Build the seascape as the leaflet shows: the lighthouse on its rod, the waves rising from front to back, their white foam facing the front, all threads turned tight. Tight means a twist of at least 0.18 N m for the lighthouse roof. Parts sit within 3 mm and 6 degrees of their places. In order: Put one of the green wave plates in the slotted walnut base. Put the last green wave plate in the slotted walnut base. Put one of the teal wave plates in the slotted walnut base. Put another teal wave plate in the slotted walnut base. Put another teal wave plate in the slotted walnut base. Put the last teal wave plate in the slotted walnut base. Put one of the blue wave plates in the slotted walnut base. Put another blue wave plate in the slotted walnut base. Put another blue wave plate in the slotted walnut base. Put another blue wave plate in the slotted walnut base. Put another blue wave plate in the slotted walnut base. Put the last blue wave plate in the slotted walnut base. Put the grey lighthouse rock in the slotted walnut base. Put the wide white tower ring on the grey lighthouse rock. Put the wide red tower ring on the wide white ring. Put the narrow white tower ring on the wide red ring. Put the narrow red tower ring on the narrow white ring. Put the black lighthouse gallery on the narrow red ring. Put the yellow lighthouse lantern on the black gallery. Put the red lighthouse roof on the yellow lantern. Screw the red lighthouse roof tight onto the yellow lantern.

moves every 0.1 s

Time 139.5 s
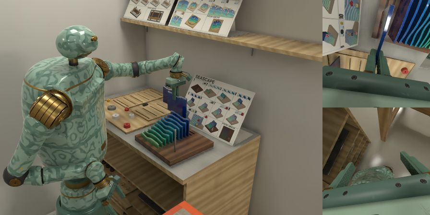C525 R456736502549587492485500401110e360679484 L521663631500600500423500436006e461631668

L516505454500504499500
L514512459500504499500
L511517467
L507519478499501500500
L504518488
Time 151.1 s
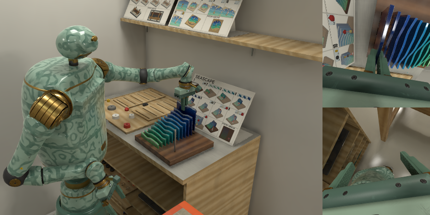C525 R456736502549587492485500401110e360679484 L531672617500600500421500439006e474636655

hold
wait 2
R500498500
R500496500e500497500 Le499500498
R500494500e500494500
R500493500e500493500 L500500500e498498497
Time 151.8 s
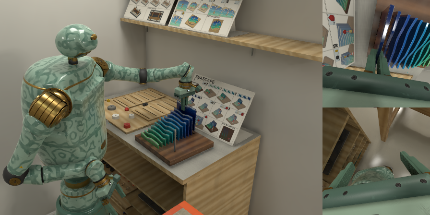C525 R456734502549587492485500401110e360678484 L531672617500600500421500439006e474636654

R499491500e500492500 Le497498498
R499489500e499490500 Le497497497
R500488500e499489500 Le496496497
R500487500e500488501 Le496495497
R500485500e500486501 Le496494496
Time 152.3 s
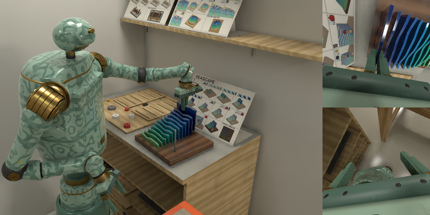C525 R456728502549587492485500401110e360673484 L531672617500600500421500439006e472634653

R500483500e499485500 L500500499e495494495
R500482500e499484500 Le495493495
R499481500e499483500 Le494493495
R499480500e499481501 Le494492495
R500479500e499481501 Le494491494
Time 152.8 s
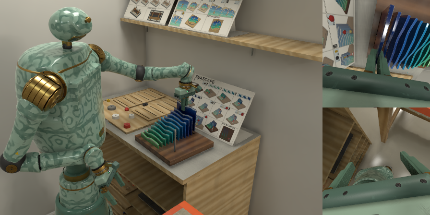C525 R456719502549587492485500401110e360664484 L531672617500600500421500439006e469631650

R500479500e500480501 L500499500500500499500e494490494
R500478500e499480500 Le494490494
R500477500e499480501 Le495489494
R500476500e499480501 Le495489494
R499476500e499480501 Le495488494
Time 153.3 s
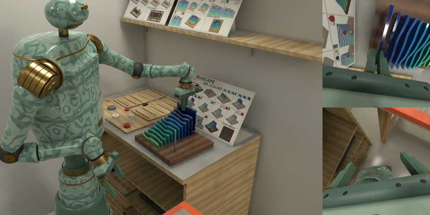C525 R456706502549587492485500401110e360653485 L532672617500600500421500439006e467625646

R499477500e499480501 Le496488494
R500478500e499480501 Le496487494
R500479499e500480500 Le496486494
R500479500e500479500 Le497486493
R499479500e500479500 Le497486493
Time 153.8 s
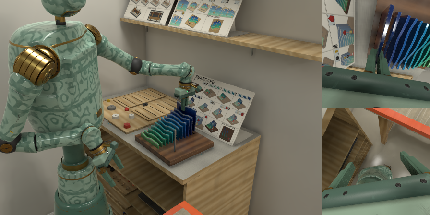C525 R456694502549587492485500401110e360642485 L531672617500600500421500439006e464618643

R500478500e499479500 Le497485493
R500478500e500479500 Le498485493
R500479500e500479500 Le498484493
R499480500e500479500 Le499484493
R499481499e500479499 Le499484493
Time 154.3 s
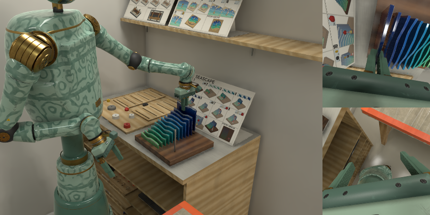C525 R456683502549587492485500401110e360631485 L531672617500600500421500439006e463610639

R500483499e500479499 L500498500e499484492
R500484500e501481499 Le500484492
R500485500e500484500 Le500486494
R500486500e500487500 Le500489495
R500488500e500489500 Le500491496
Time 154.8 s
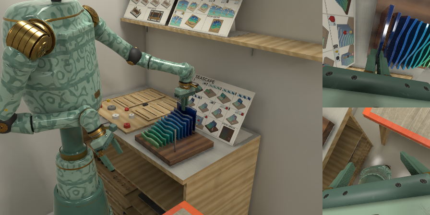C525 R456675502549587492485500401110e360622485 L531672617500600500421500439006e463602635

R499489500e500490500 Le501492496
R499491500e500492500
R500493500e500494500 L500498499
R500495500e500496500
R500496500e500497500
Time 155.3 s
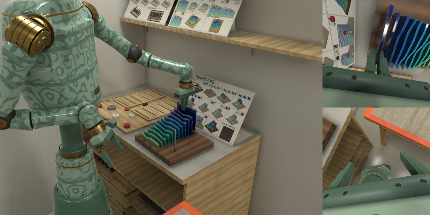C525 R456672502549587492485500401110e360618485 L531672617500600500421500439006e464599633

hold
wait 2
L499500501
L498501502498500499500
L498503502497500498500
L498504502497500498500
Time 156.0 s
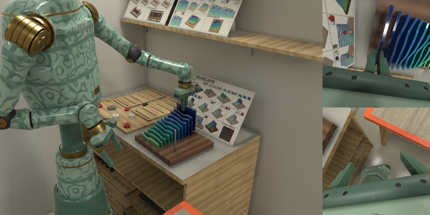C525 R456671502549587492485500401110e360617485 L531673617502600498421500439006e462599635

L498504501
L499504500499500499500
L500504500
L500504500
L499504501
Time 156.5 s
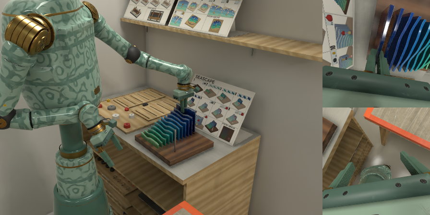C525 R456671502549587492485500401110e360617485 L531675618503600496421500439006e461600635

L499504501
L499505501
L499505500501500501500
L500504499
L502503499502500503500
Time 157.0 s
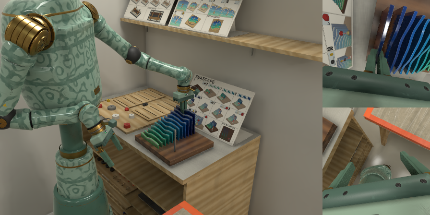C525 R456671502549587492485500401110e360617485 L530678618502600497421500439006e462600633

L503503500501500504500
L503502500501500504500
L502501500500500503500
hold
hold
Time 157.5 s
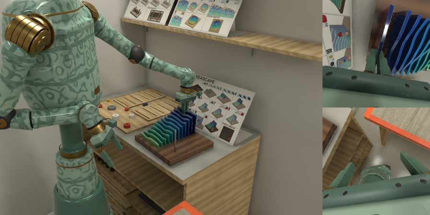C525 R456671502549587492485500401110e360617485 L532680617496600497421495439006e467598627

L500500500500500500510
L500500500500500500504
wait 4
L500499500
hold
hold
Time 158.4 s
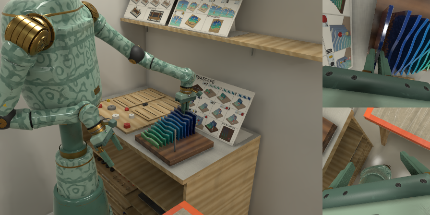C525 R456671502549587492485500401110e360617485 L532680617497600497421496439009e467598627

L499498499502500498500
L497493498503500496500
L496478498503500497500
L496466500
L492471505
